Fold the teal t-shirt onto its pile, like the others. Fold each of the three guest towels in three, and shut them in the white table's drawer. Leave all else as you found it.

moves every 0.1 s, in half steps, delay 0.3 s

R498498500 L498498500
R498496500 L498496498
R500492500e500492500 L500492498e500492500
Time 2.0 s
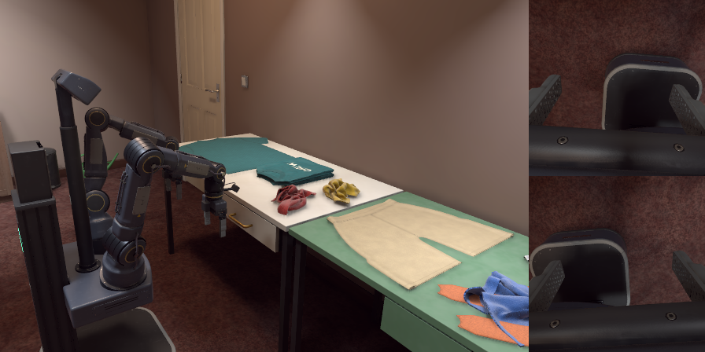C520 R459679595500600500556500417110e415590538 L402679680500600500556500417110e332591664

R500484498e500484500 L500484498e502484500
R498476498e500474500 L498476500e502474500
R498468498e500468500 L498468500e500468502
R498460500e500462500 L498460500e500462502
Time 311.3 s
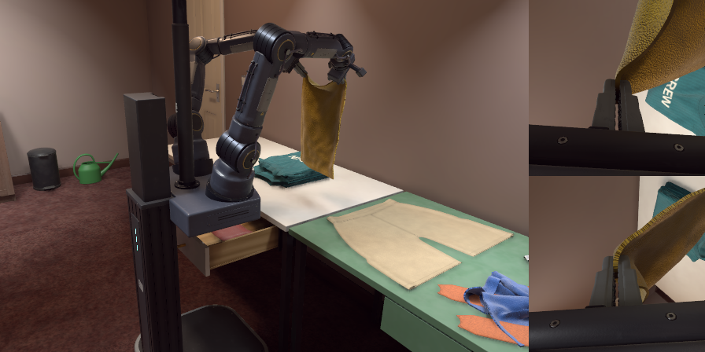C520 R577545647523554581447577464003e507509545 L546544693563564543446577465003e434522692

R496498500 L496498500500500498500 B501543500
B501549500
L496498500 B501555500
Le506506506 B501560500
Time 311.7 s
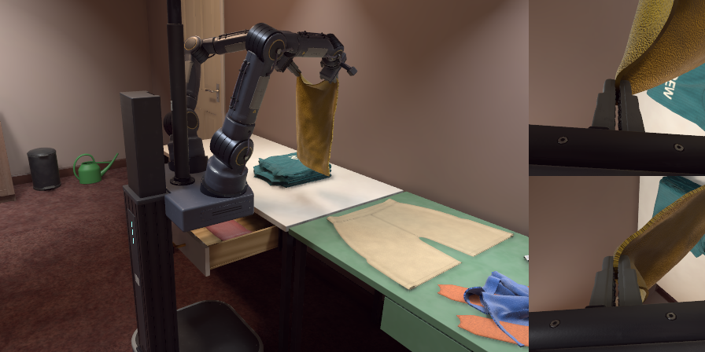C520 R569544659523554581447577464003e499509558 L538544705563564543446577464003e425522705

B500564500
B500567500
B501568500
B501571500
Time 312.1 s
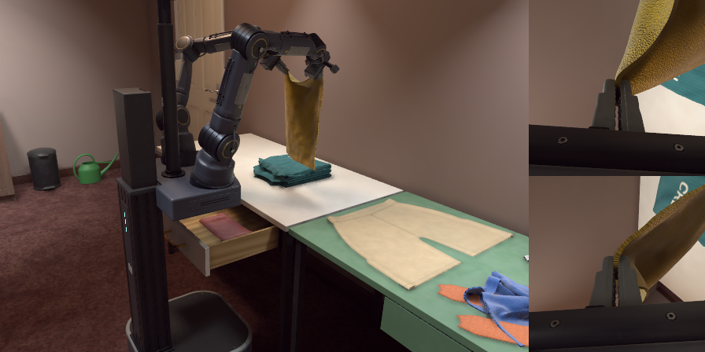C520 R555545680523554581447577464003e484509579 L524544726563564543447577464003e412522728

B501570500
B501571500
B501568500
B501564501
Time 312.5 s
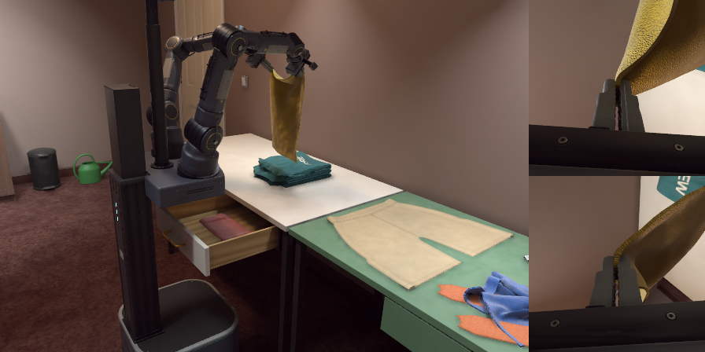C520 R538545705523554581447577464003e467509605 L507544751564564543447577464003e395522753

B501560501
B501556500
B500552500
B500546500
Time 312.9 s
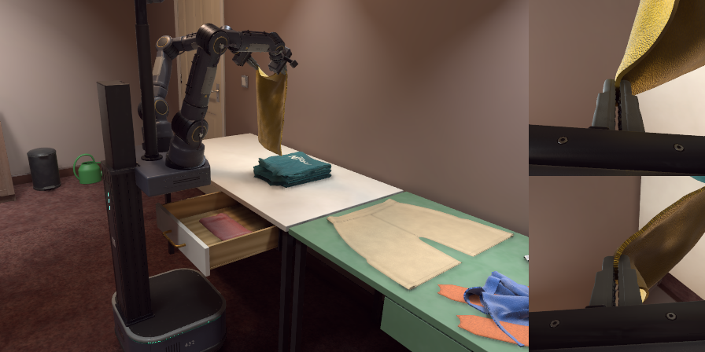C520 R522544730523554581447577464003e452509629 L491544777564564543447577464003e379522777

B500540500
B501533500
B501524500
B500515500
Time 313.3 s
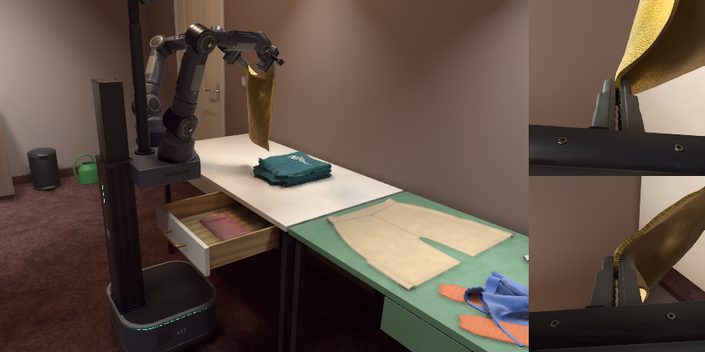C520 R510544748523554581447577464003e440509646 L478544795564564543447577464003e367522794

B500508500
B502506500
B508512500
B516524500
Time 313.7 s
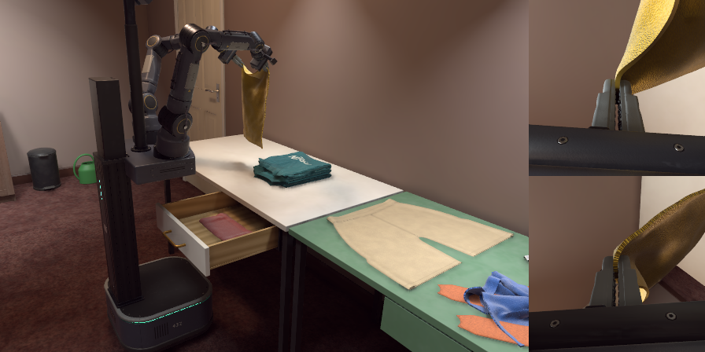C520 R505545757523554581447577464003e436509653 L474544803564564543447577464003e363522801

B524535501
B529543501
B532547501
B532548501
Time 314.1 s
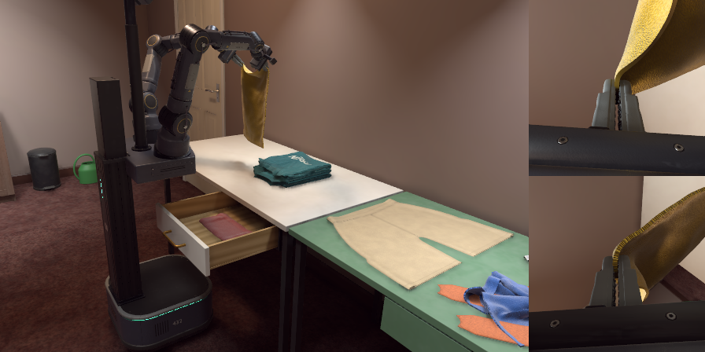C520 R505544761523553581447577464003e436509659 L474544807563564544447577465003e363522807

B531546501
B528542501
B524535501
B515523501
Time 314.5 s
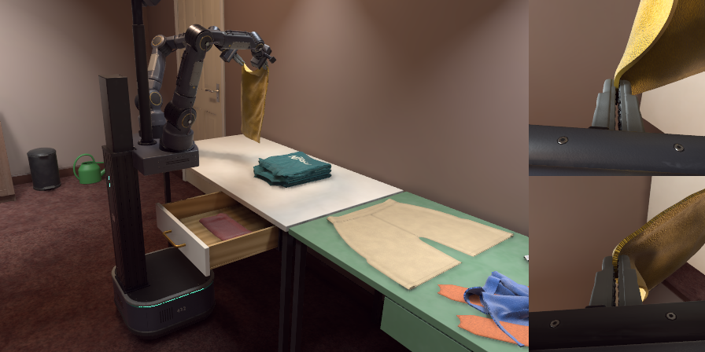C520 R504545791522554581447577464003e436509689 L473545837563564543447577464003e363522837

B508512500
hold
hold
hold
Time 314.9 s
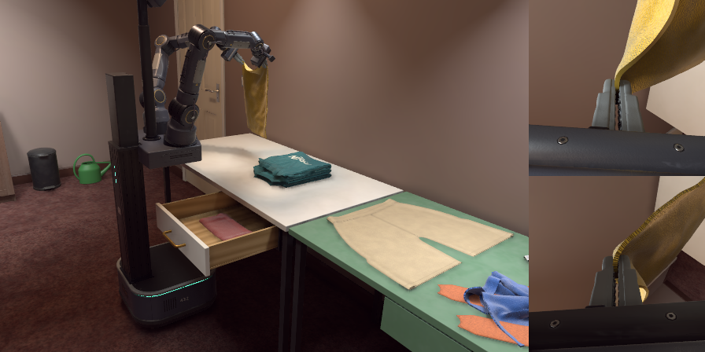C520 R504545808522554581447577463003e436509703 L472545854563564543447577463003e362522851

hold
hold
hold
hold
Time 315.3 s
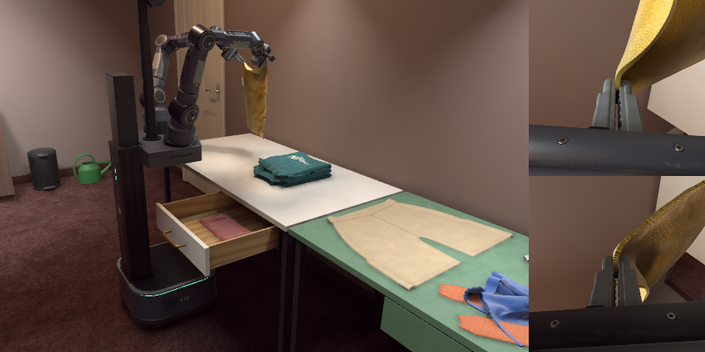C520 R504544806522554581447577464003e436509703 L473544852563564544447577464003e362522850

L498498498
hold
hold
hold
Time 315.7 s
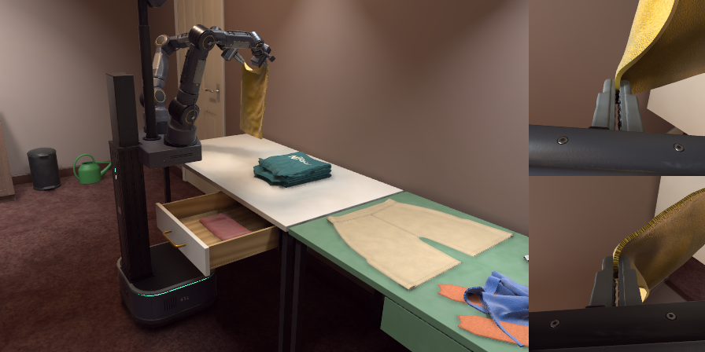C520 R504544807522554581447577464003e436509703 L473544853563564544447577464003e362522851

hold
hold
hold
hold
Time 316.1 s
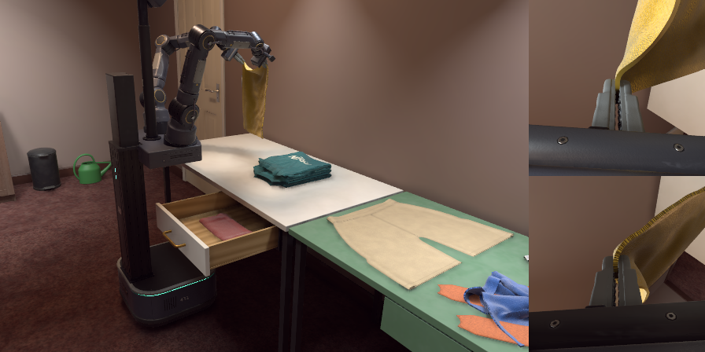C520 R504544807522554581447577464003e436509703 L473544853563564543447577464003e362522851

hold
hold
hold
hold
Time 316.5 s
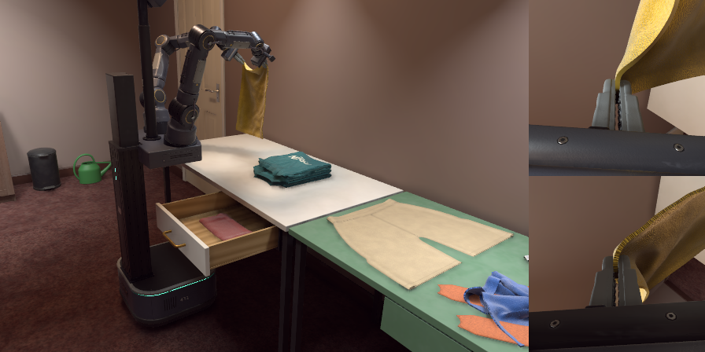C520 R504544807522554581447577464003e436509703 L473544853563564543447577464003e362522851

hold
hold
hold
hold
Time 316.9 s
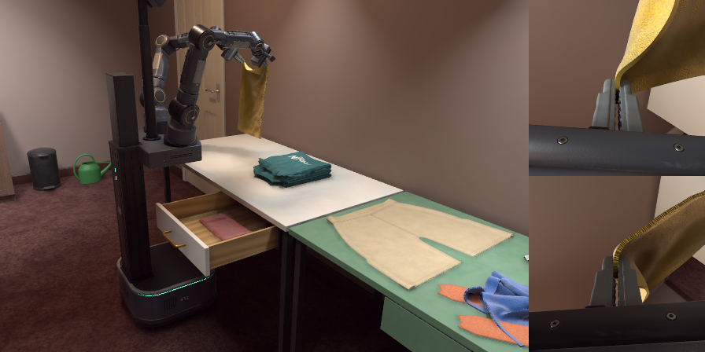C520 R504544807522554581447577464003e436509703 L473544853563564544447577464003e362522851

hold
hold
hold
hold
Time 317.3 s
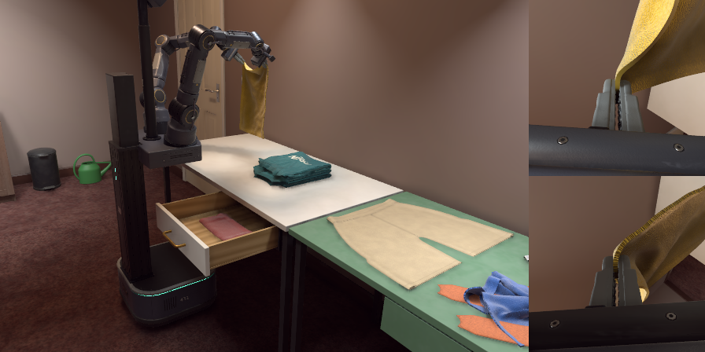C520 R504544807522554581447577464003e436509703 L473544853563564543447577464003e362522851

hold
hold
hold
hold
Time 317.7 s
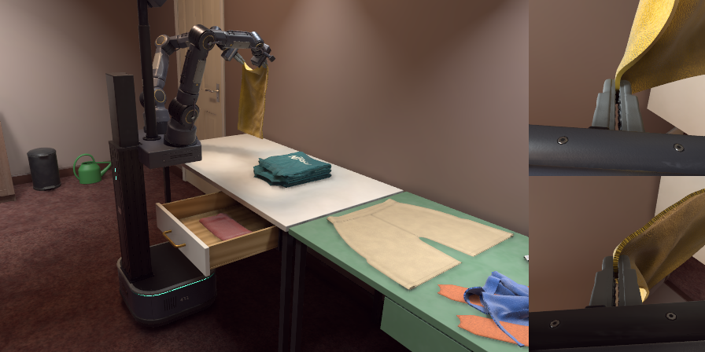C520 R504544807522554581447577464003e436509703 L473544853563564543447577464003e362522851

hold
hold
hold
hold
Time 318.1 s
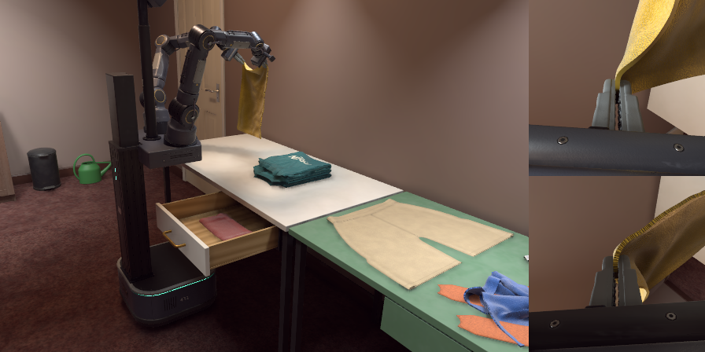C520 R504544807522554581447577464003e436509703 L473544853563564543447577464003e362522851

hold
hold
hold
hold
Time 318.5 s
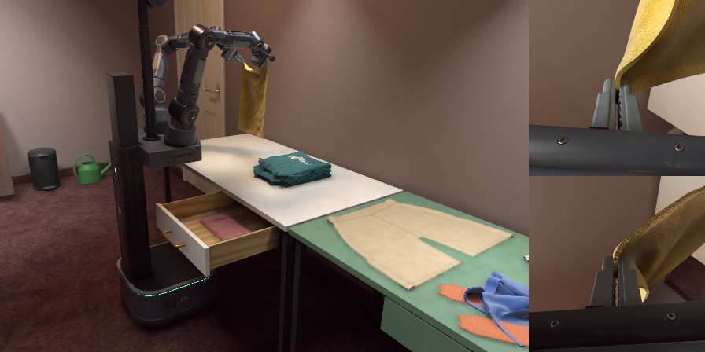C520 R504544807522554581447577464003e436509703 L473544853563564543447577464003e362522851

hold
hold
hold
hold
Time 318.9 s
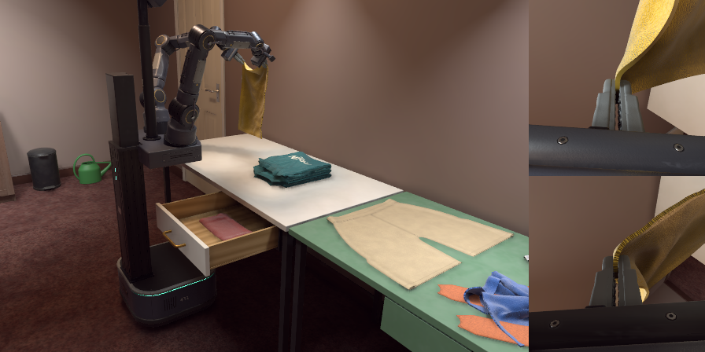C520 R504544807522554581447577464003e436509703 L473544853563564543447577464003e362522851

hold
hold
hold
hold
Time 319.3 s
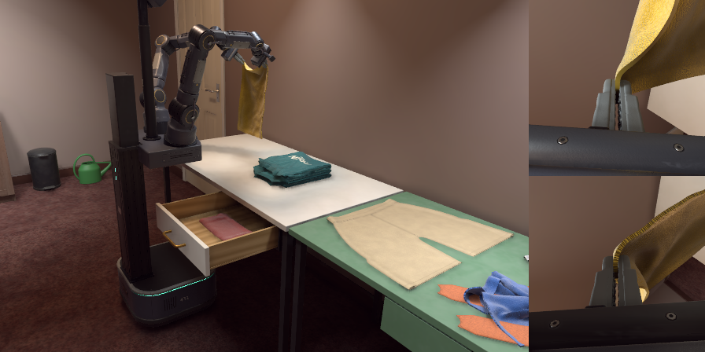C520 R504544807522554581447577464003e436509703 L473544853563564543447577464003e362522851

hold
hold
hold
hold
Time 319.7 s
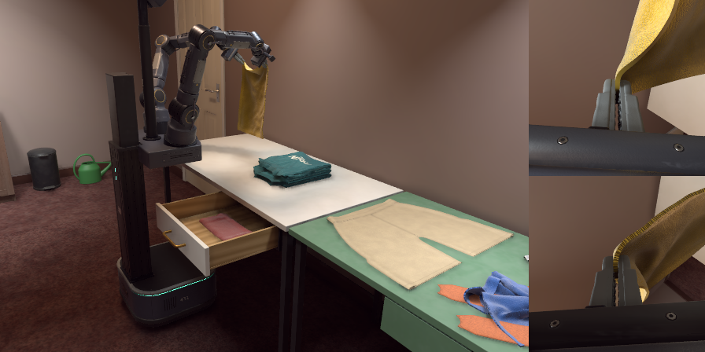C520 R504544807522554581447577464003e436509703 L473544853563564543447577464003e362522851

hold
hold
hold
hold
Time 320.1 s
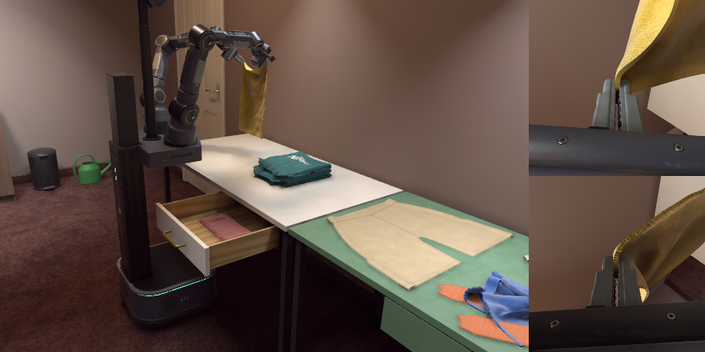C520 R504544807522554581447577464003e436509703 L473544853563564543447577464003e362522851

hold
hold
hold
hold
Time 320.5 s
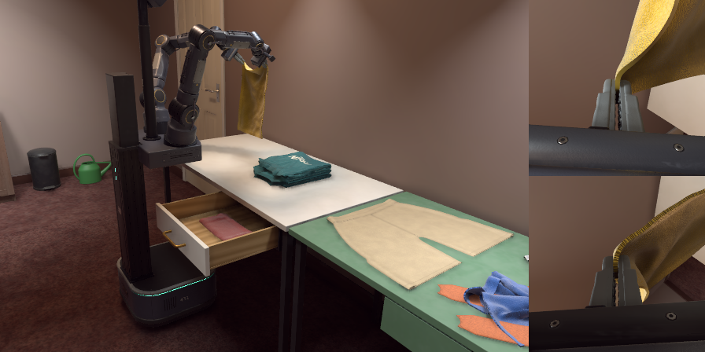C520 R504544807522554581447577464003e436509703 L473544853563564543447577464003e362522851

R514506512 L512506512500500500500
R528514523 L528514525
R537520529498500502500 L537520531498500502500
R537522529 L535522533
R536524527500500502500 L533524531
R534526527500500502500 L531526531500502500500
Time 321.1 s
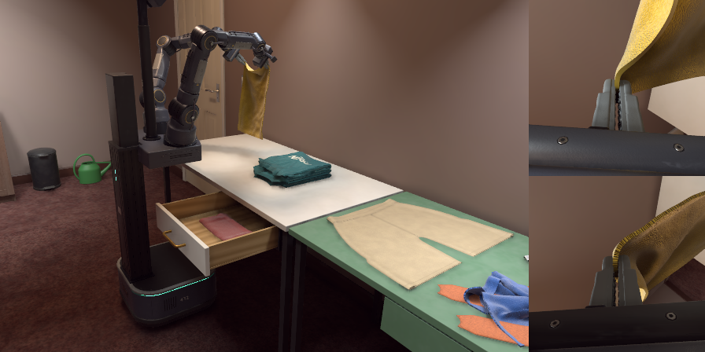C520 R507546809522554581447577464003e439510706 L476546855563564543447577464003e365524852

R534530527 L533530531500502502500e534530519
R532534527498500500500 L533534531500500502500e534530519
R532538527498502502500 L531538529e532528515
R532542527498502502500 L529542531498500502500
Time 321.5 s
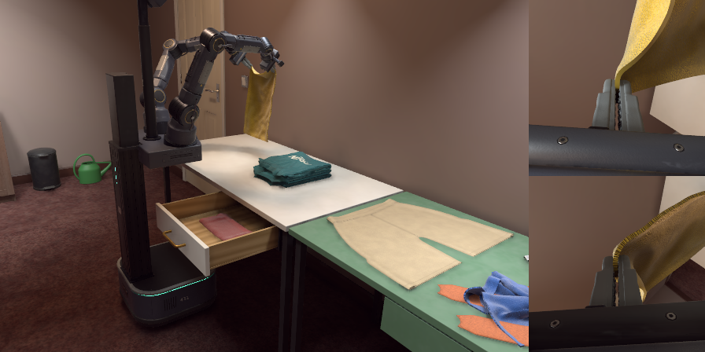C520 R517553817521555581446575463003e449514716 L485553864562566542445575463003e374530856

R531548529498500504500 L529548533
R531554529498500504500 L529554533498500504500
R526560524498500504500 L522560528498500504500
R516560516496500504500 L514560518496500504500
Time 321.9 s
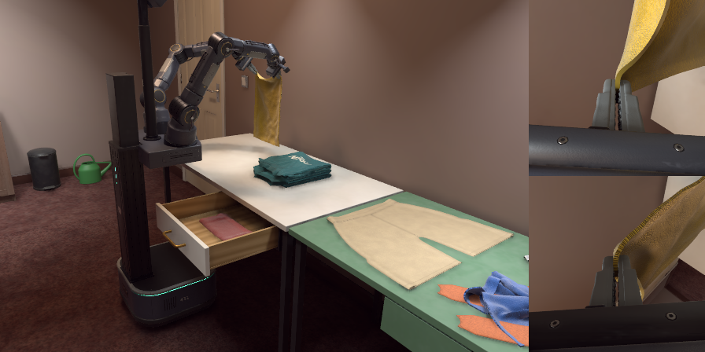C520 R524561822521557580444574462003e455517722 L491561870561568541444574462003e379535859

R498554502496500504500 L498556504e506524516
R482550488 L480550490498500504500e492514516
R462548473498500502500 L460548473498500504500e476500512
R445546463498500504500 L447546463498500504500e464492509
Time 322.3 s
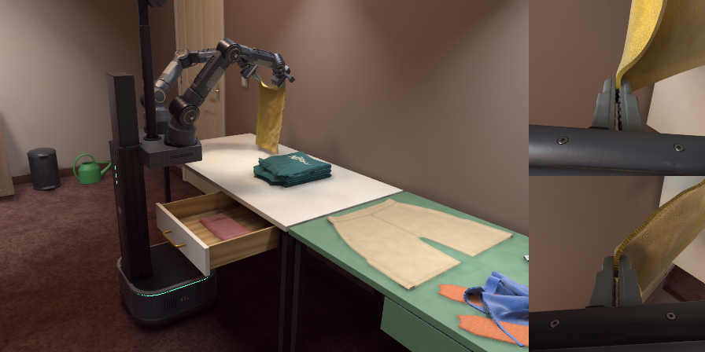C520 R530574828519559579442571460003e462523729 L497574876559570540442571460003e385541861

R437546455496500504500 L437546457498500504500e460488505
R435548455496500504500 L435546455496500504500
R439550457496500506500 L439548457496500506500
R445550461496498506500 L445552461496500506500
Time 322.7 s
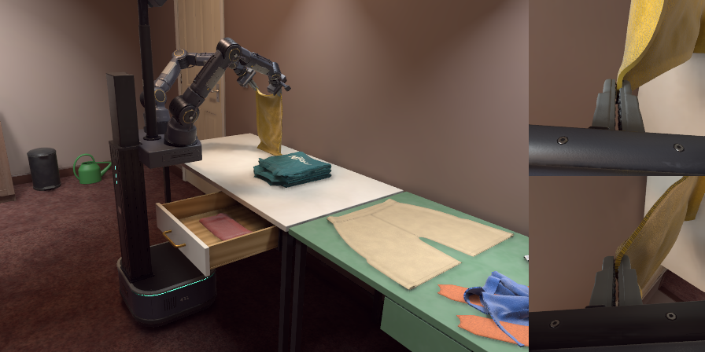C520 R521586823517561578440569460003e460521722 L488587871557572539440569459003e377540864

R449550465496498506500 L449550463494500506500
R449552465496500506500 L447550465494500508500e482502506
R447550465494500508500 L447550465496500508500
R447550465494500508500 L449552465496502506500
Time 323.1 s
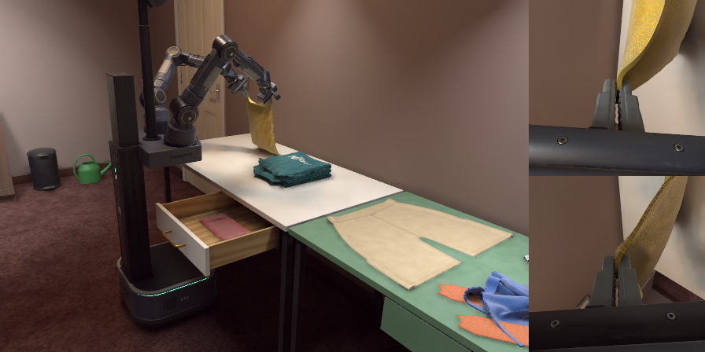C520 R509597814515563576438566457003e459520715 L476598862554575537438566457003e370537864

R449552465496500506500 L449552465496500506500
R451552465496500506500 L449550465494500506500
R451550465494500506500 L451550467494500508500e496508508
R449550465494498506500 L451550467496500508500e500512510
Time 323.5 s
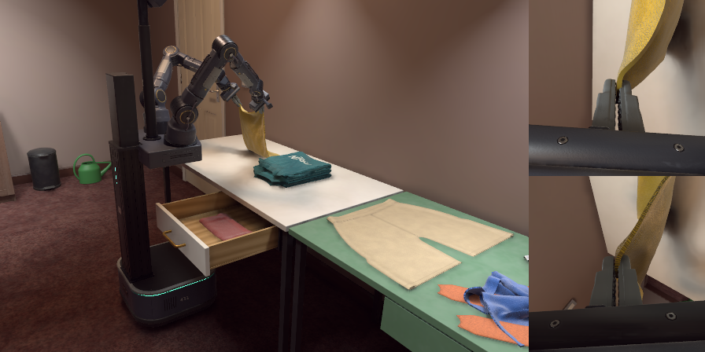C520 R497609806512567574434561455003e460521710 L465609855551579534435561456003e367537865

R451550467496498506500 L453550467496500506500e504512508
R455550469496500508500 L453550467496500506500e504514510
R453550469494500510500 L453550467494500510500
R455548469492500512500 L455548471492500512500
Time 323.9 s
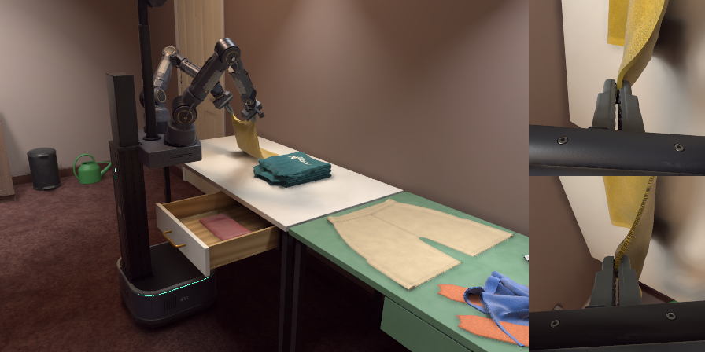C520 R487620799508570571432556453003e464525704 L454620848547582532432557454003e366539866

R455548469490500514500 L455548469488500514500
R455550471488500516500 L455548469488500516500
R457548471486500516500 L457546471488500518500
R460546473488500516500 L462544473488500516500
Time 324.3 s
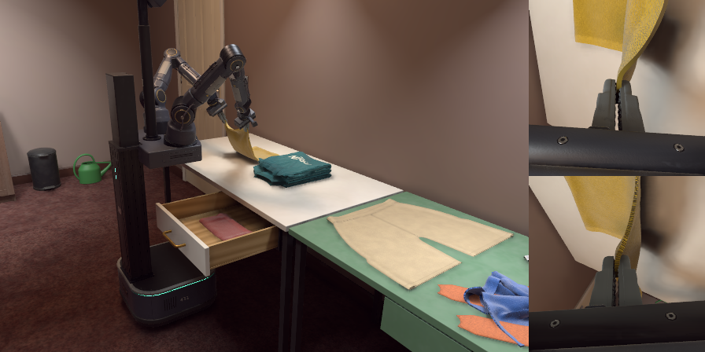C520 R477631793503573568427548451003e470531701 L444632841541587528428549451003e368542868

R460544473488500516500 L462544473488500516500e514530516
R462542473488500514500 L464542475490500516500e514532516
R464540475490500514500 L464542477490500514500
R466538477490500514500 L466538477490500514500
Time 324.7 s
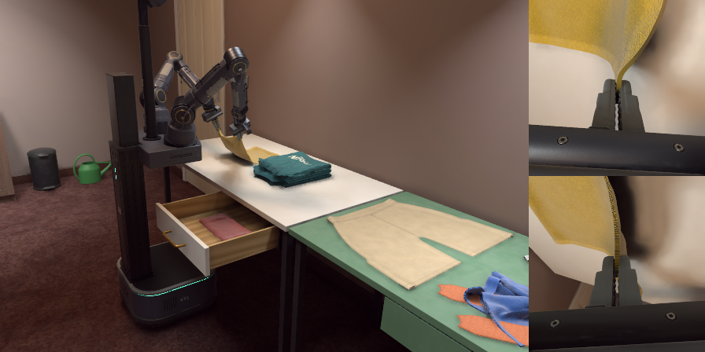C520 R469641787494578562423536448003e472532704 L437641836530593521423537448003e371545870

R468536477490500512500 L468534477490500512500
R472532481492500510500 L472530481492500510500
R482520488 L482518488496500508500
R494506496498500502500
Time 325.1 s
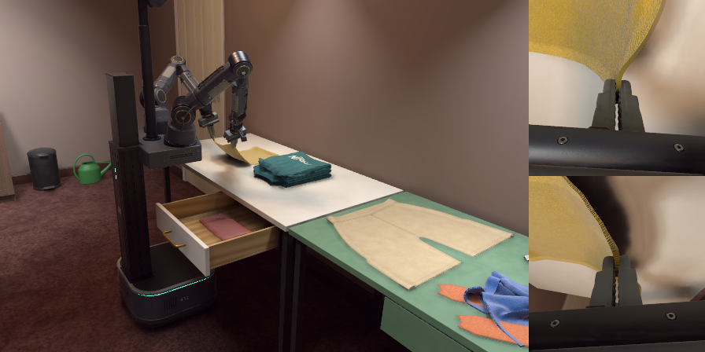C520 R462650782486582556420523445003e476536707 L429650830520597513420524445003e374552873

L498500498
hold
hold
hold
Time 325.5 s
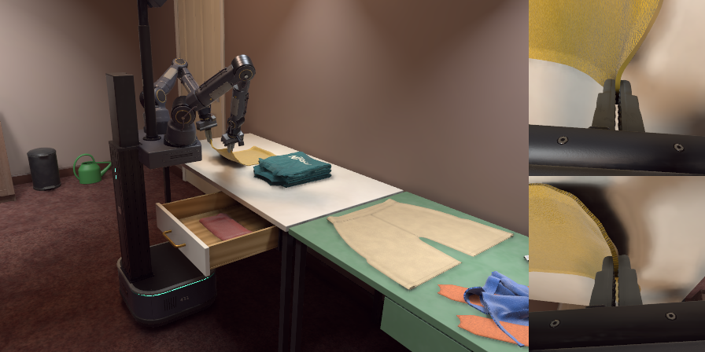C520 R458655780482583553419517445003e479540708 L425655828514598510419517445003e376555873

hold
R490500492498500504500 L490500494498500502500
R480502486496500508500 L482502488494500506500
R474502484494500510500 L476502484492500510500
R472502483492500510500 L474502482492500510500
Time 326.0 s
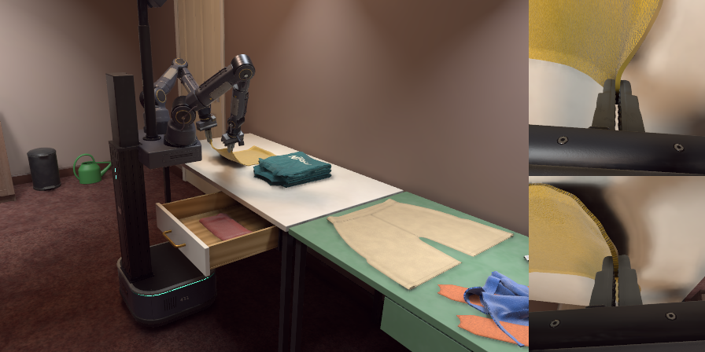C520 R457655779481583553418516445003e478539709 L425655827514599510419517444003e376555873

R472504481492500510500 L472502483492500510500e496510506
R472504481494498510500 L472502483492500510500
R474504482494500510500 L474504482494500510500
R478502484494500510500 L478502484494500508500
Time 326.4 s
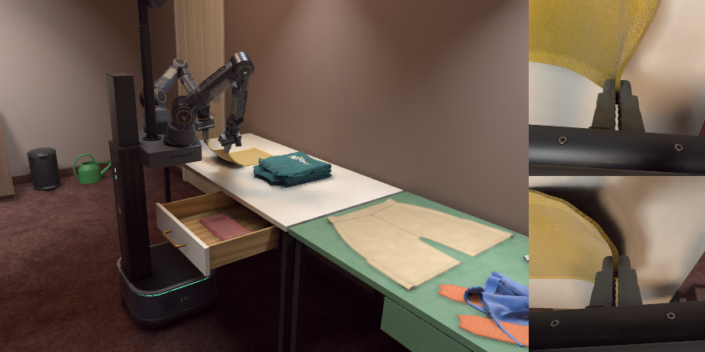C520 R452655776474584549417507444003e477537713 L419655824506600504418508444003e375555874

R486500490 L486500490496500506500
hold
hold
hold
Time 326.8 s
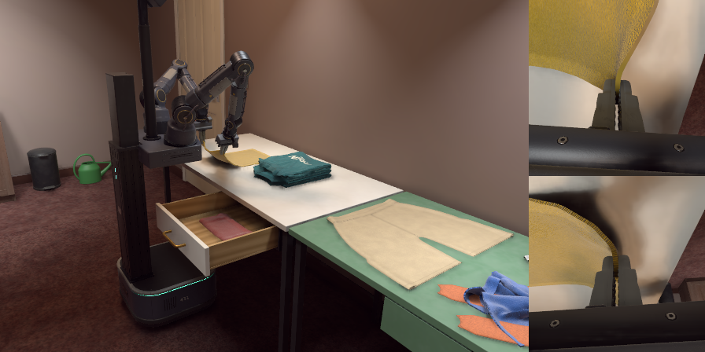C520 R448656773469583546417500444003e477536715 L415656821501600500417501444003e375556875

hold
R498500500
hold
R498500500
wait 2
R510500508498500502500 L508500508498500502500
R520500516496500504500 L520500516498500504500
R528500519496500504500 L526502522496500504500
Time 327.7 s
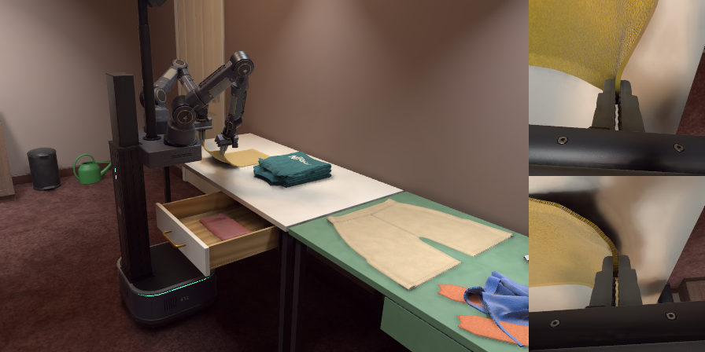C520 R448656773469583546417500444003e477536715 L415656821500600500417500444003e375556875

R528502517496500504500 L526502522496500504500
R530504519496500504500 L528504521496500506500
R532504521494500504500 L530504523496502506500e508524506
R534504523494500506500 L532506523496502506500
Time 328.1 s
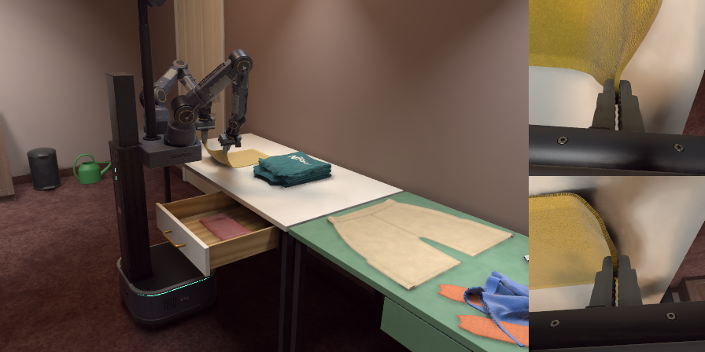C520 R453657776467584544417497444003e475534725 L420657825497600498417497444003e375558875

R534506523494500508500 L532508525496500508500
R534510523494500510500 L534510525494500510500
R534512523492502510500 L534512525492500510500
R534516523492500510500 L534516525492500510500
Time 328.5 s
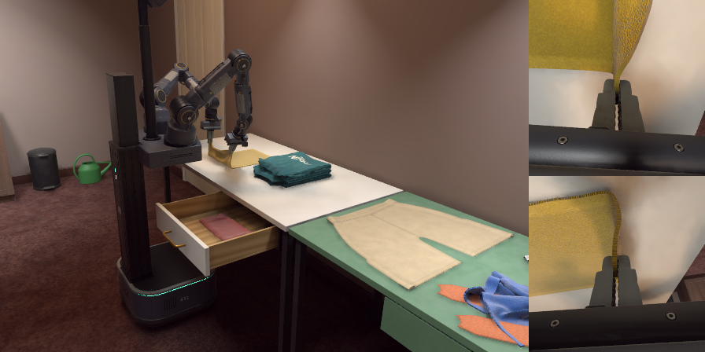C520 R460658781463584540418491444003e473535734 L427658830492600495417491445003e378563876

R534518523492500510500 L532518523494500510500
R534520523492500510500 L532518523494500510500e528540500
R532520521492500512500 L532520523492500512500
R530520519492500512500 L530522521492500512500
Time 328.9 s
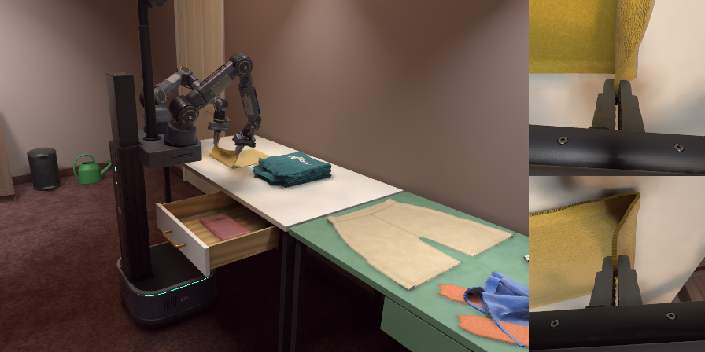C520 R468661787456583535419481445003e475541743 L435661836484598489419481445003e383569876

R528520519492502512500 L528520519492500512500
R528522519492502512500 L526520520492500512500
R526522518492500512500 L524522520492500512500
R524522516492500510500 L522522518492500510500
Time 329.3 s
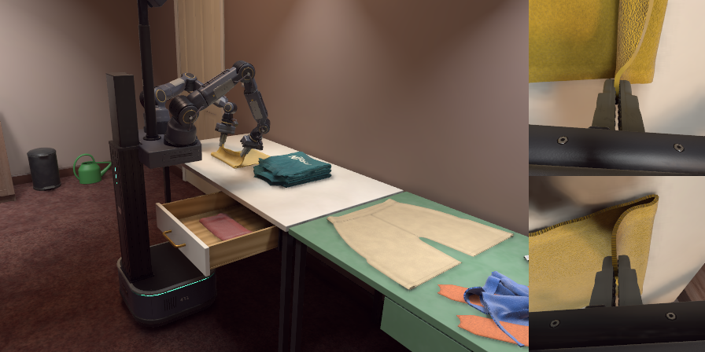C520 R475665791450581531421471446003e477548749 L441665841476596484420471447003e389576875

R522522514494500510500 L522522516494500510500
R518520512494500510500 L520520514494500510500
R516518510494500508500 L516518512496500508500
R508510506 L506510506498500504500
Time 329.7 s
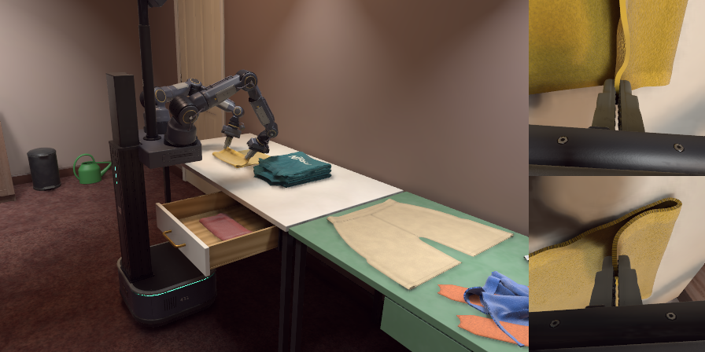C520 R482671796442577526424460449003e481562755 L448671846467592477424460449003e398586871

L500502500
hold
hold
hold
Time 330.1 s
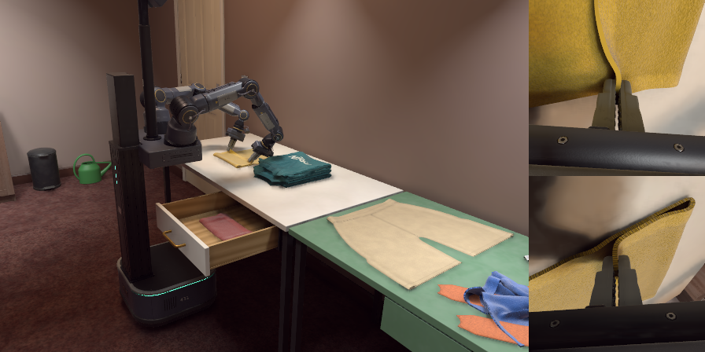C520 R485674798438575523426455450003e482567757 L451674848462589475426454450003e401589869

hold
R500498498 L500498500
hold
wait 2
R500496500500500500516 L498496500500500500516
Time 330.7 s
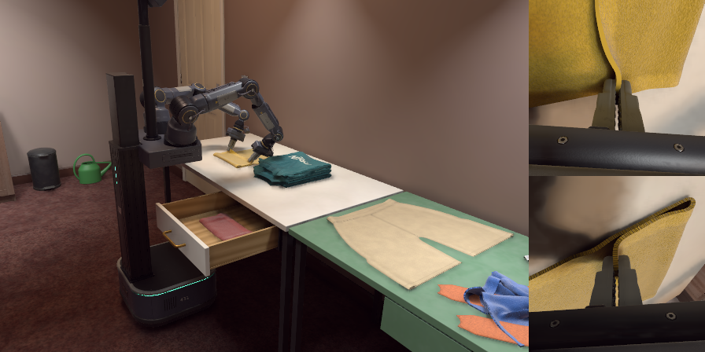C520 R485674798438575524426455450003e482567757 L451674848462589475426455450003e402589869

R502492498500500500524 L500490500500500500524
R510480494 L504476504
R520468492500500500529 L512462508500500500525e506490496
R530460493 L520454514e508492494
R534460497498500498500 L524456518e516488488
R534472507496496488500 L530472517506500494500e514484488
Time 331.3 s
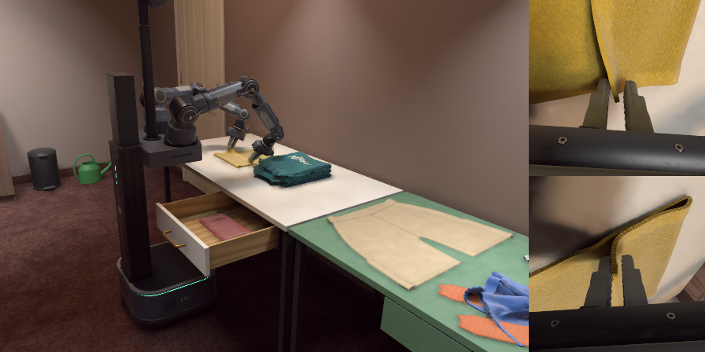C520 R486671797438575524426455450024e482565756 L452671849463589475426455450028e402587869

R530484519494494476500 L534488519510500486500e508492494
R529490531493492470500 L536494521512500482500
R527494538491492470500 L540496521512500482500
R529496541491492470500 L542496521512500484500
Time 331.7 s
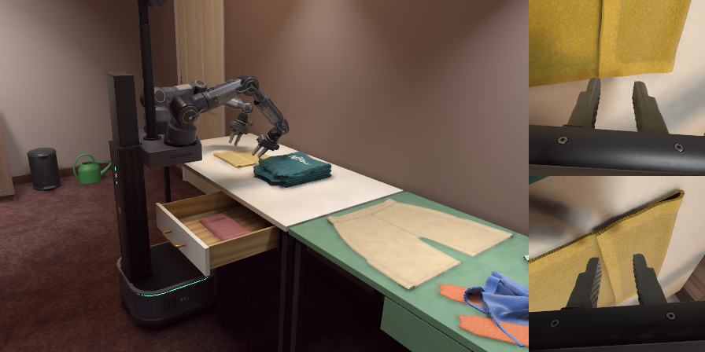C520 R494665798443579521424458450032e479561757 L458664852466591477425459449032e404585867

R531496543491492468503 L544498521512500484500
R531496539491492468500 L542498521514500482500
R533498535493494470500 L540500523514500482500
R533506531494496472500 L536506523510500484500
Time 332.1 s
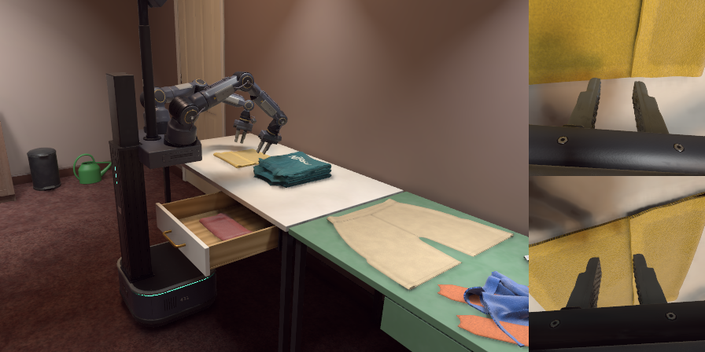C520 R501664806461591513420473447032e473560766 L468663857478596485420473446032e406583866

R532514527494496474503 L534514521510500486500
R530526523494498476500 L532526521510500488500
R528538519494498478500 L530538519508500488500e512536492
R526544516494498480500 L526542518508500488500
